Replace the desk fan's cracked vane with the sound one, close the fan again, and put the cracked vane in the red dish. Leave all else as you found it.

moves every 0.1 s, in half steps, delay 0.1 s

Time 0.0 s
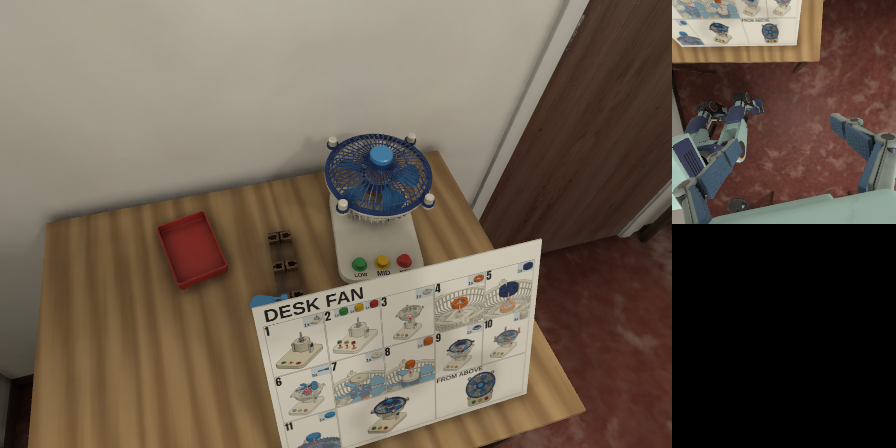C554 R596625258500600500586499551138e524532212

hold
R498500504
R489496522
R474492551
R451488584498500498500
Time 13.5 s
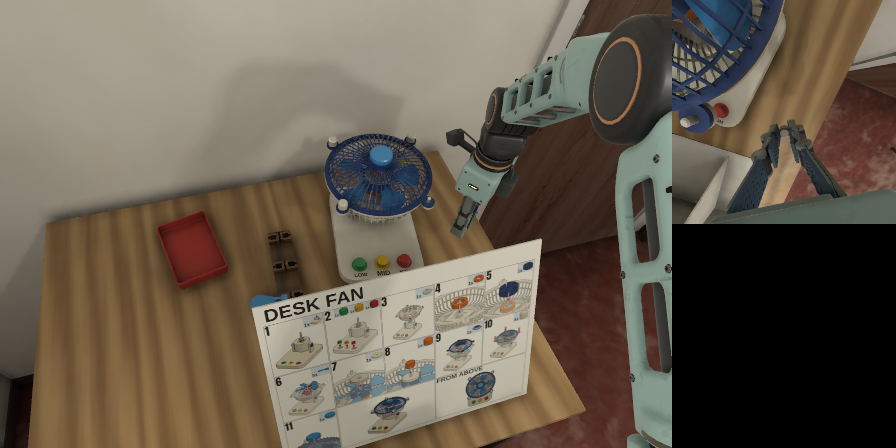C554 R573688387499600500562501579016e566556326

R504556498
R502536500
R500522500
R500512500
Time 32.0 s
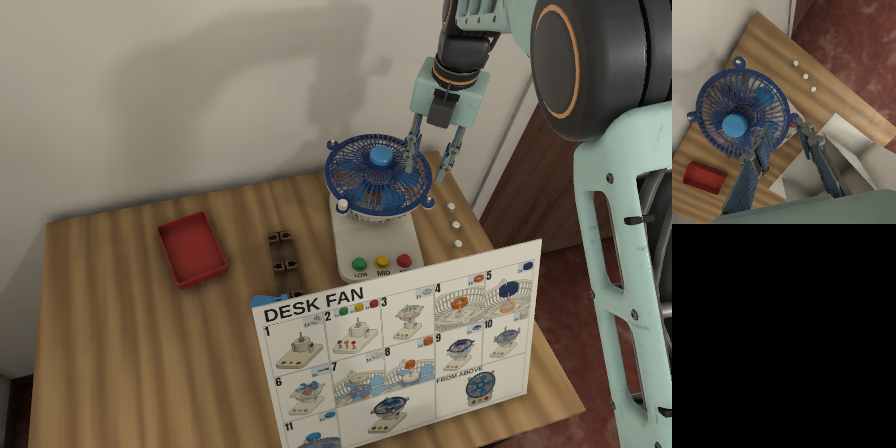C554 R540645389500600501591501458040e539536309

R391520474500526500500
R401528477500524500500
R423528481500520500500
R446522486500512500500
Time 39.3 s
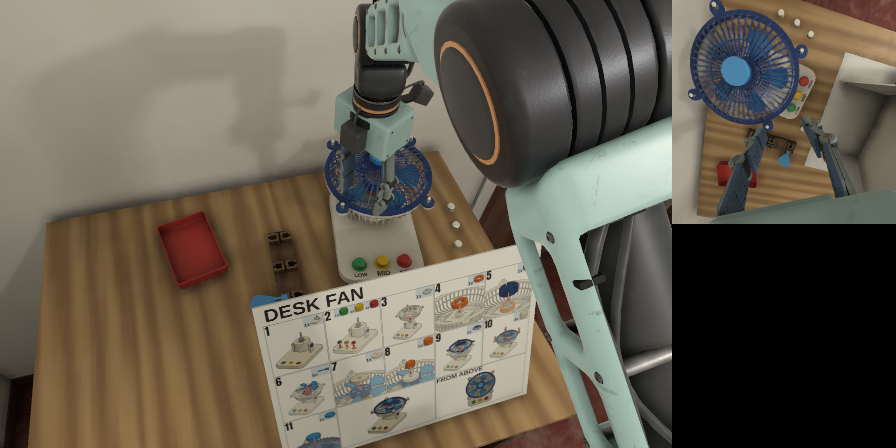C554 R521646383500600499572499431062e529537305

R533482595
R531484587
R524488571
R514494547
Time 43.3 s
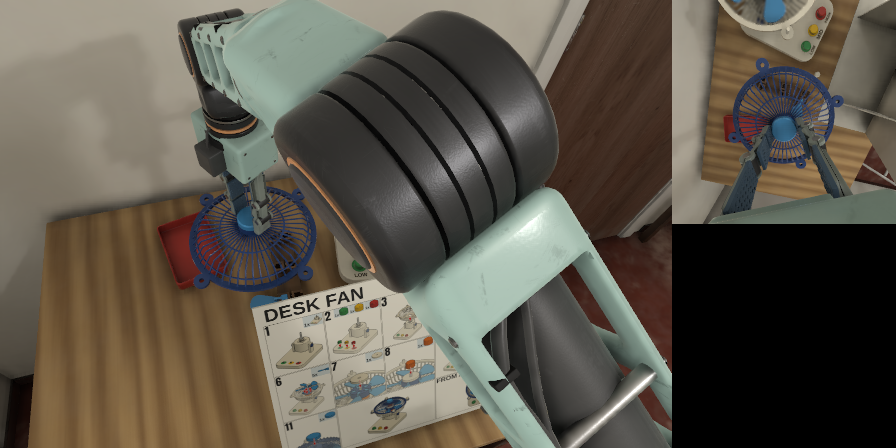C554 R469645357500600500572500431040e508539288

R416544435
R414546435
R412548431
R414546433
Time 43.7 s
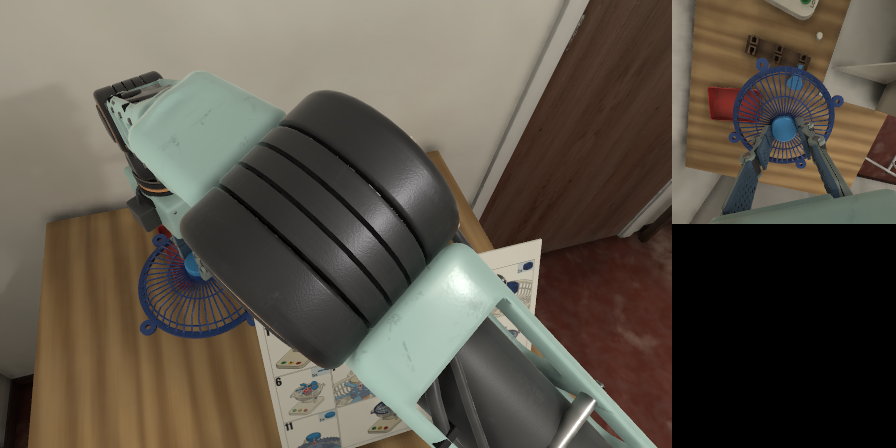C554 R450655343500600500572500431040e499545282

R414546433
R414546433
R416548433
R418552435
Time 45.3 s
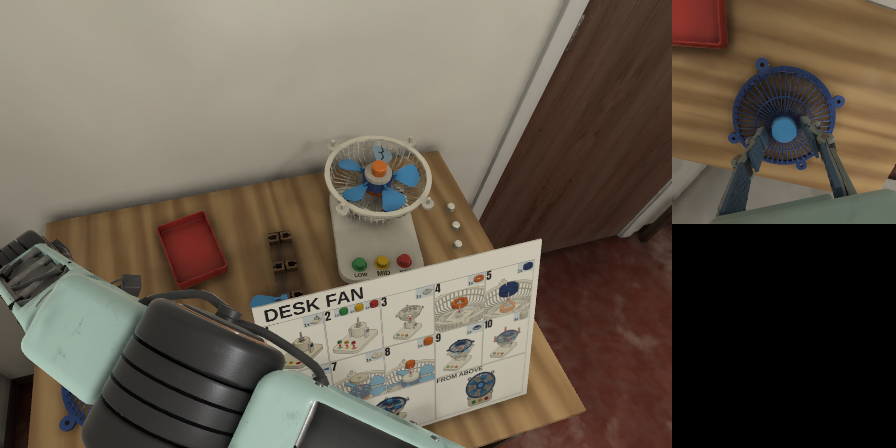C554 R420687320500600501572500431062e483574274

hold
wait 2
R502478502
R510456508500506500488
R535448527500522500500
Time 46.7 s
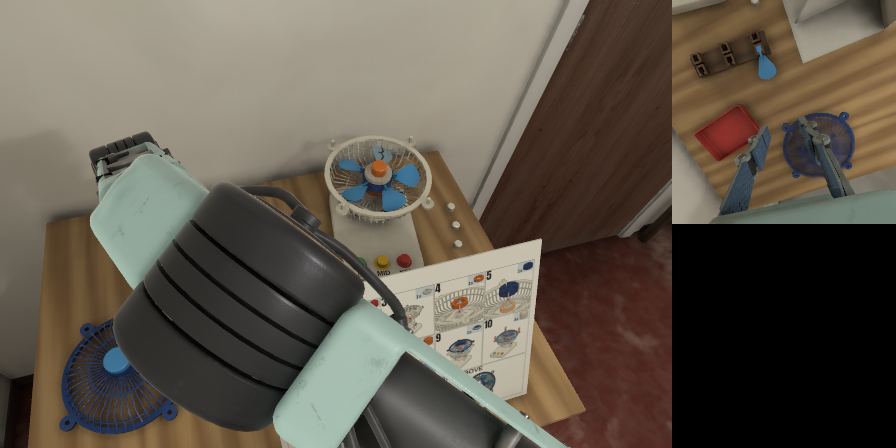C554 R454667346500600500506500400050e495552282

R586474565500554500500
R584472567500554498500
R584474567500554498500
R584474567500554498500
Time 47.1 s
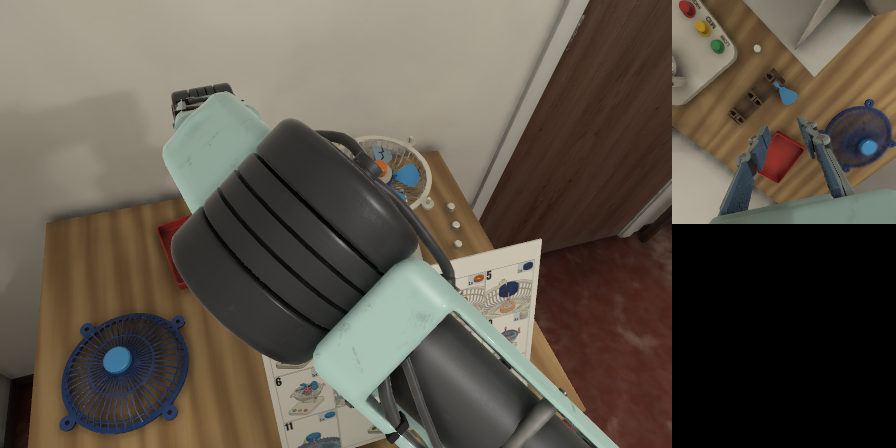C554 R473661361500600500465500406050e501549289

R588472567500556500500
R588474569502556500500
R586480567502554498500
R586484569500556498500
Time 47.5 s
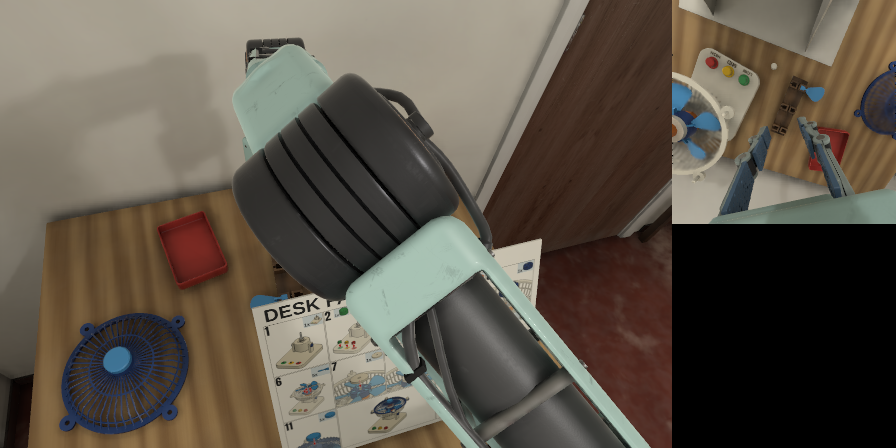C554 R492655375500600500429500429050e507550297

R590488571500558500500
R586490569500556500500
R590492569500556498500
R586496567502554500500
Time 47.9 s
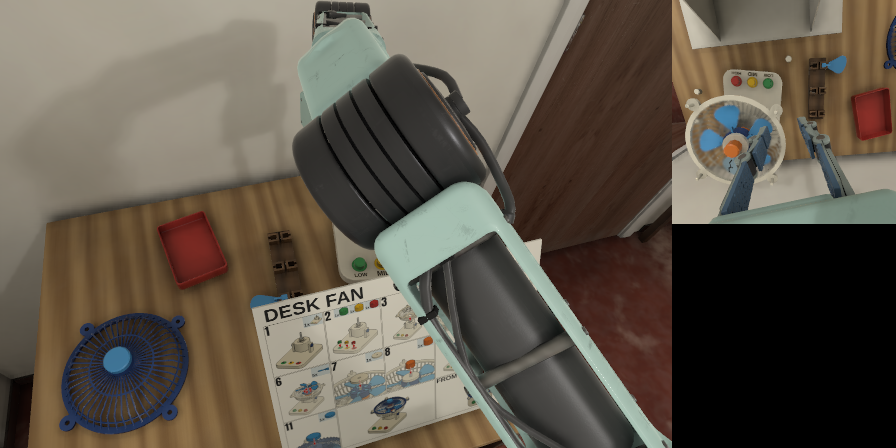C554 R512652391500600499406500466050e515556309

R580496563502552500500
R560496548500540500500e531538537
R541498533500526500500e505546520
R517500517502512500500e490534508
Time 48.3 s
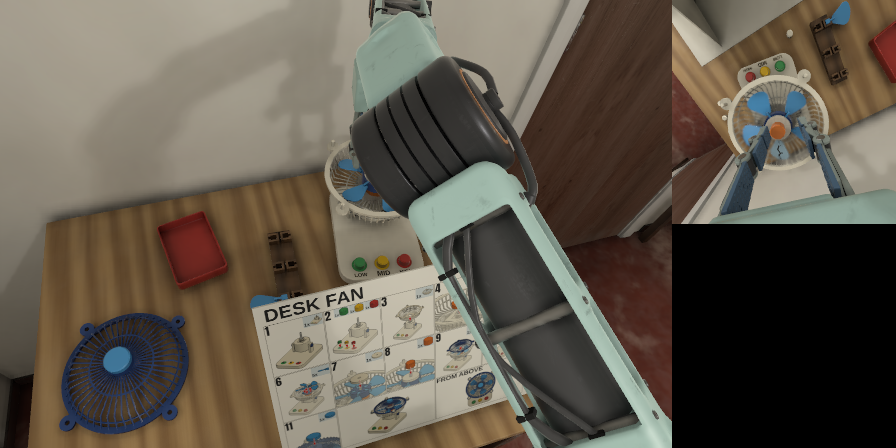C554 R528652403500600499400500501050e522565318

Re492512500
R500500500
hold
hold
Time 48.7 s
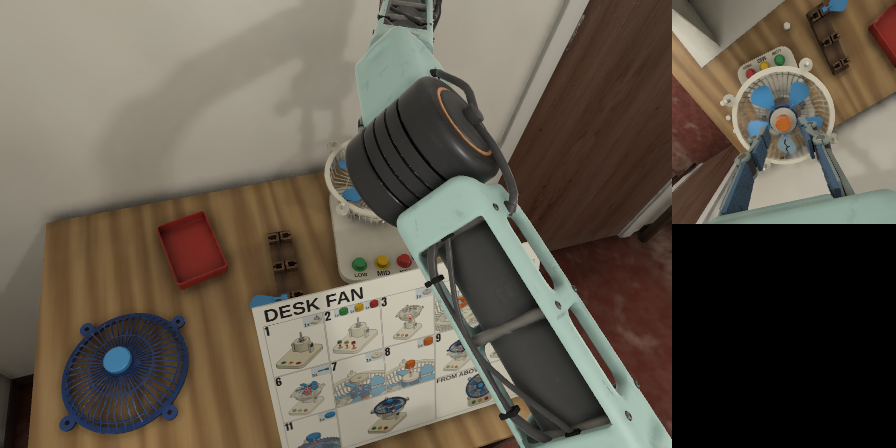C554 R529652404500600500400500504050e521566318

hold
R500518498500500498494
R500536498
R500538500
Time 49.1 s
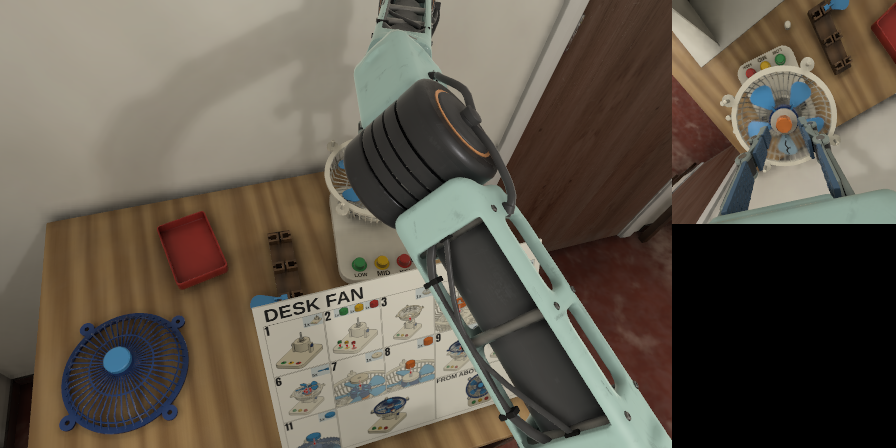C554 R529656404501600500400501504044e520568318

R502526500
R502514500
hold
hold
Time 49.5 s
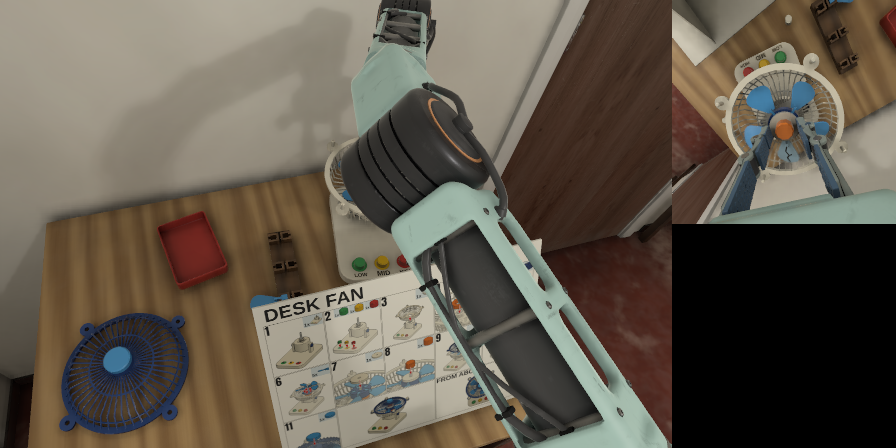C554 R529659404501600500400501504044e520570318

R500498500500500500460
R500500500500500500460
R500500500500500500460
R500500500500500500467
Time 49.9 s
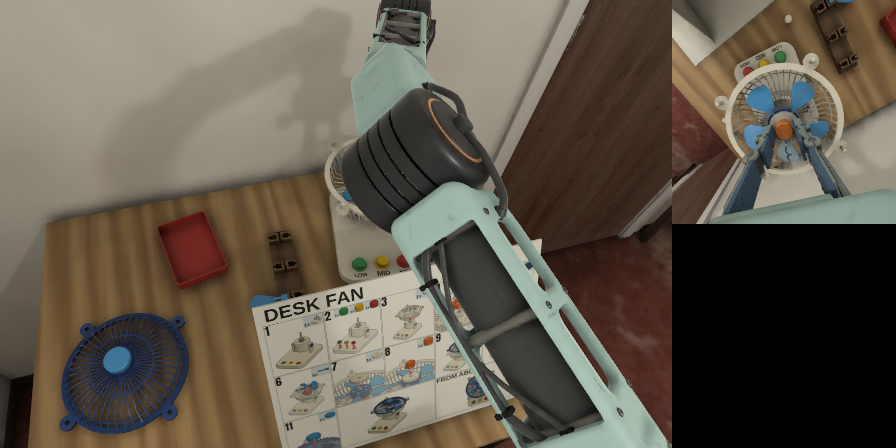C554 R529659404501600500400501504029e520570318

hold
hold
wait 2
R500504500
R500506500500498500500
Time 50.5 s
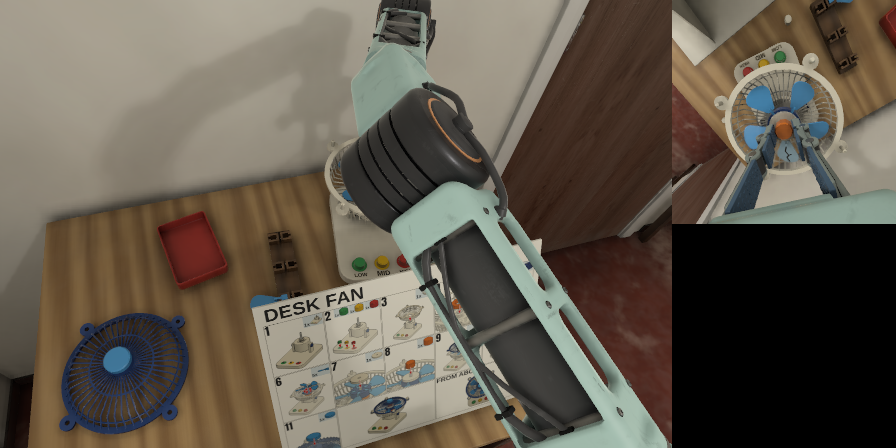C554 R529659404501600500400501504028e520570318

R500508500500486500500
R500508500500468500500
R500506500500454500500
R500504500500448500500
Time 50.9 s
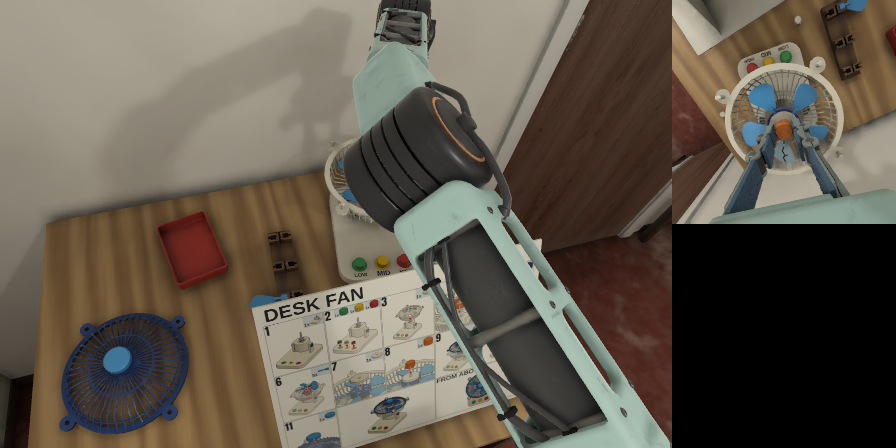C554 R529659404501600500401501484028e521569319

R500502500500448500500
R500500500498454500500
R500500500498470500500
hold
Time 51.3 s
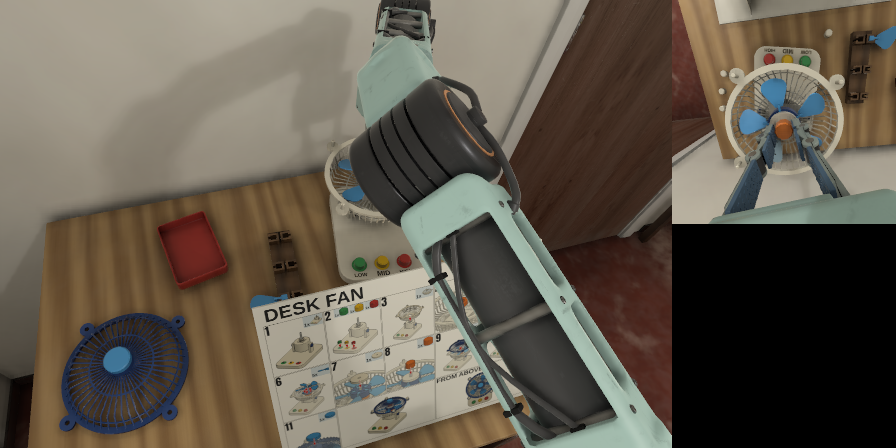C554 R529659404501600500411501454028e522568319

hold
hold
R500500500500468502500
R500500500500434502500e504494500
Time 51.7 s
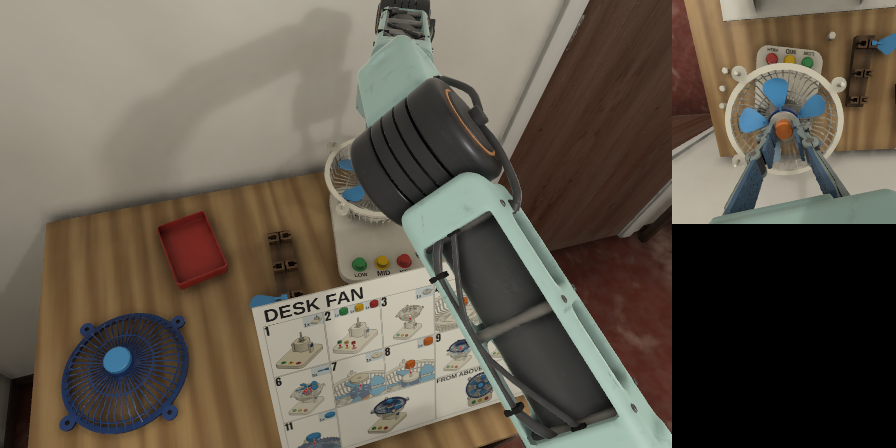C554 R529659404501600500417501445028e522567319

R500500500500414502500
R500500500498402502500
R502500500498394502500
R502500500498392502500
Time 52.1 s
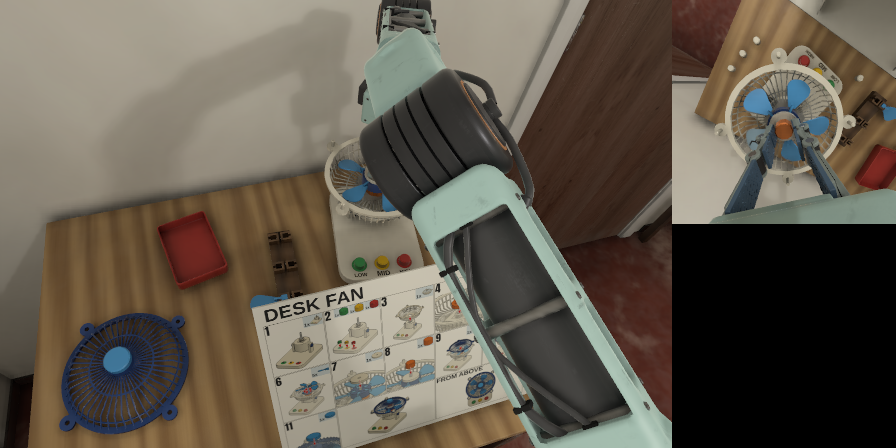C554 R529659404500600501474501403028e524564319

R500500500498394500500
R500500500498394500500e514492504
R500500500498392502500
R502502500498394500500
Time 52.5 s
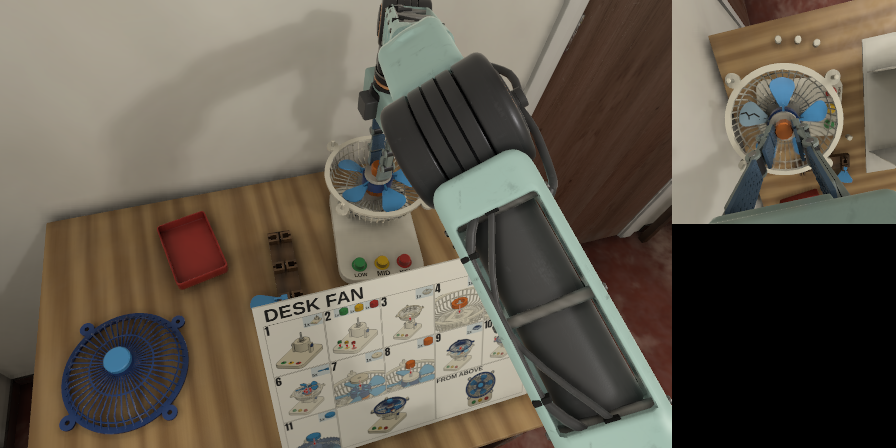C554 R529659404500600501552501415028e528562320

R500502500498392500500
R500502500498392500500
R500502500498394500500
R500502500498394500500e516498505
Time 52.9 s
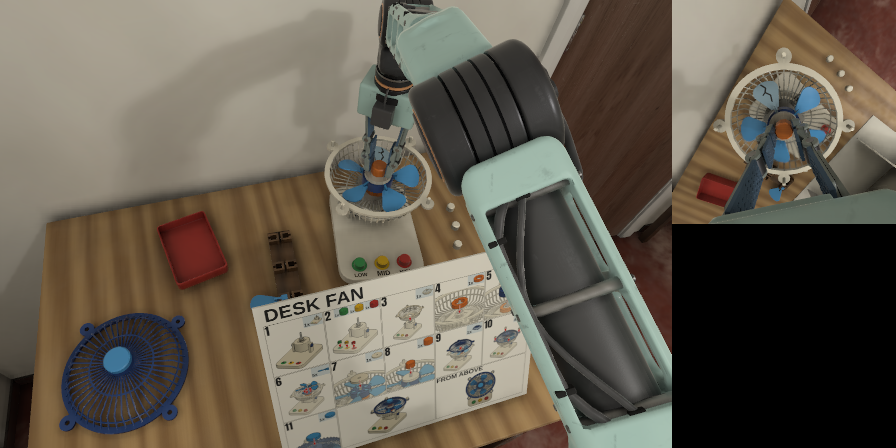C554 R529659404500600500598500480028e533559321

R500502500500394500500
R500502500500394500500
R500502500498392500500
R500502500498392500500
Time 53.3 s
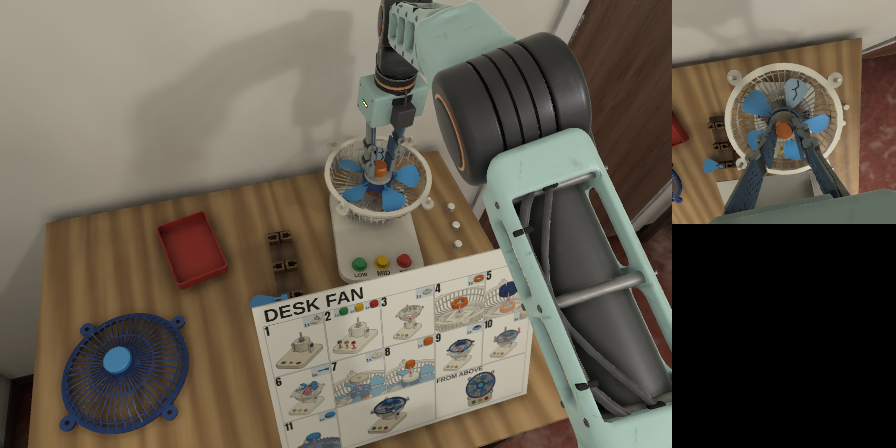C554 R529659404500600500581500558028e537558322

R500502500498396502500
R500502500498394502500e516498503
R500502500498392502500
R500502500498394502500
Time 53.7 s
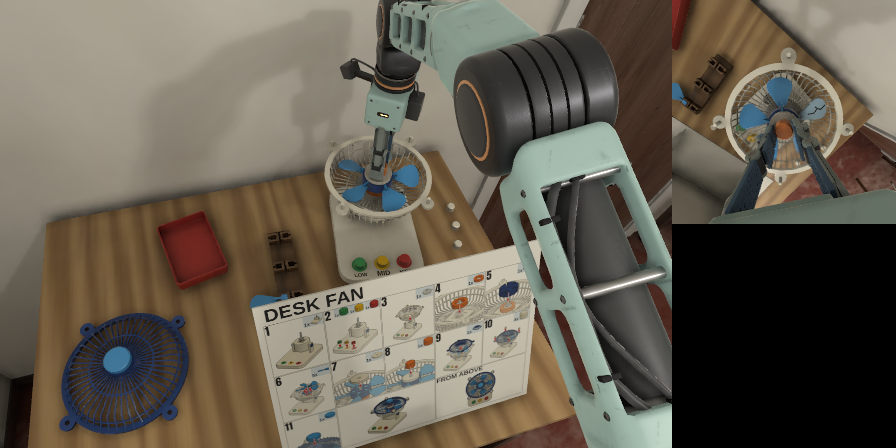C554 R529659404500600500515500599028e540557323

R500502500498394502500
R500502500498394502500
R500502500498394500500
R500502498498394500500
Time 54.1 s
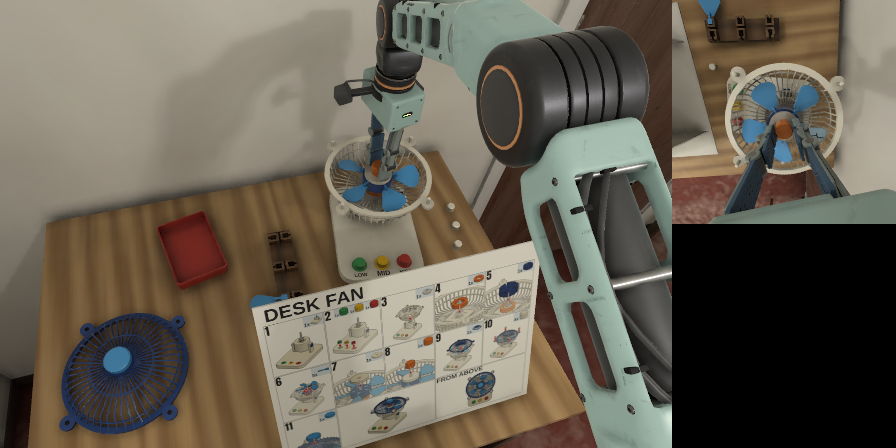C554 R529659404500600500438500578028e546556324

R500504498498394500500
R500504498498396500500
R500504498498408500500
R500504498498422500500e508504504
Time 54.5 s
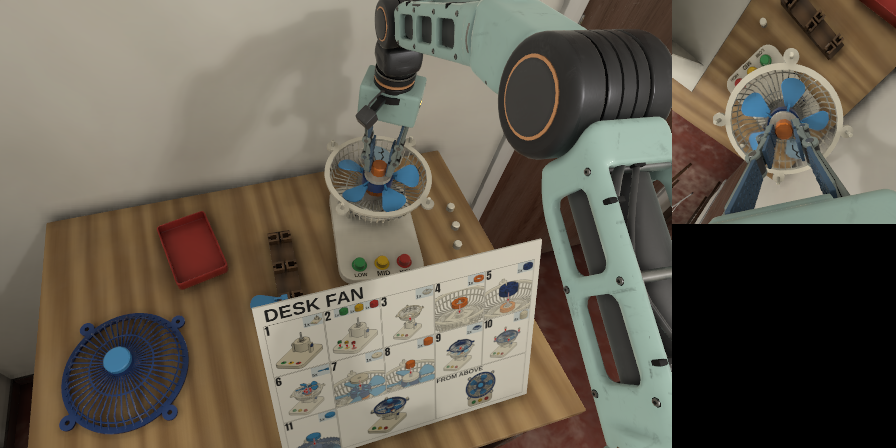C554 R529659404500600501401500514028e551556325

R500504498498456500500
R500504498498486500500
hold
hold
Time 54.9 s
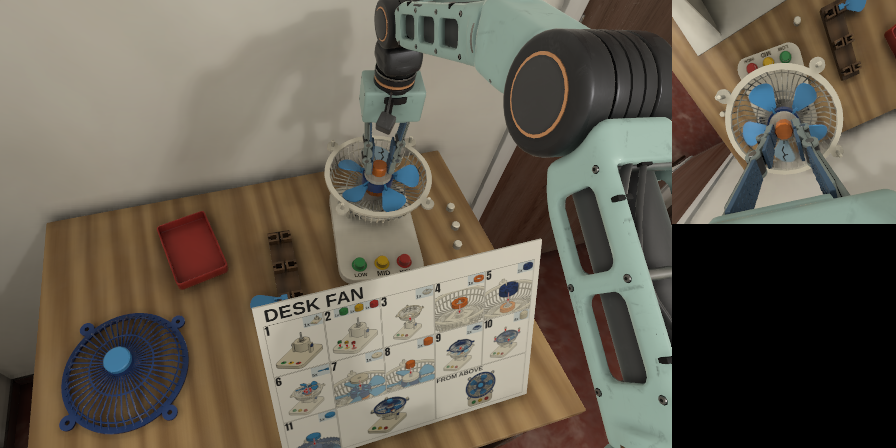C554 R529659404500600500400500493028e551556325

R500504498498502500515
hold
hold
hold
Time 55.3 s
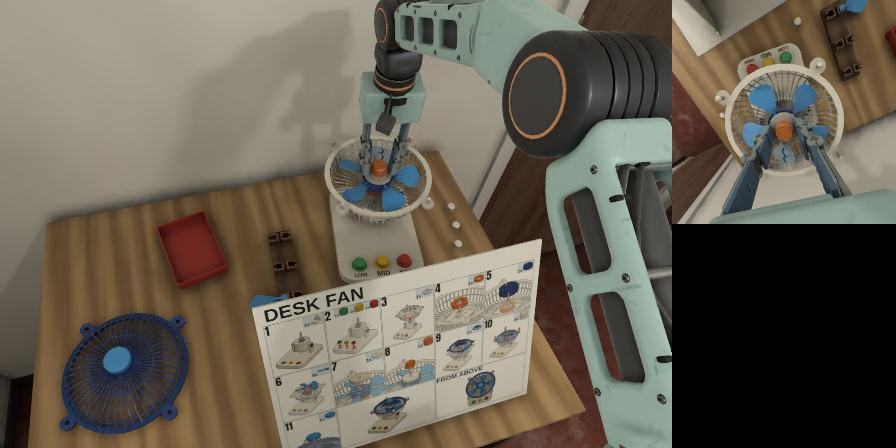C554 R529659404500600500400500493044e551557325

R500498500500506500500
R500500502500532500500
R500500502500564500500
R500500500500588498500
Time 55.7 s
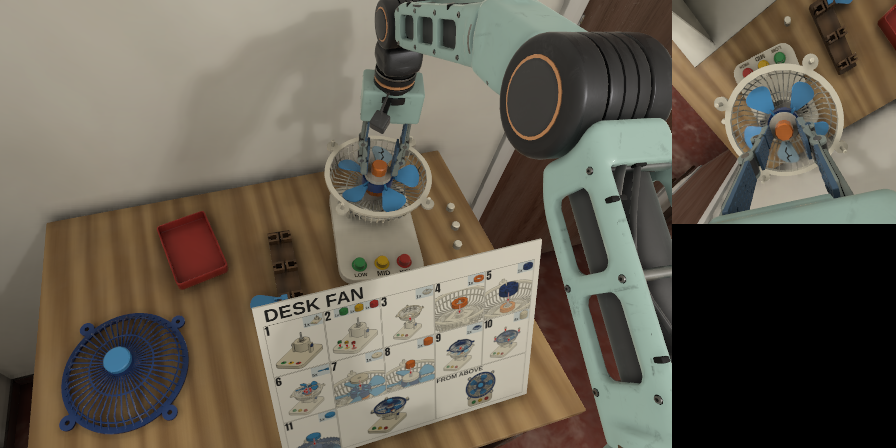C554 R529659404500600499402500519044e550557325

R498498500502600498500
R500498500502606498500
R500500500500608500500
R500500500500610500500
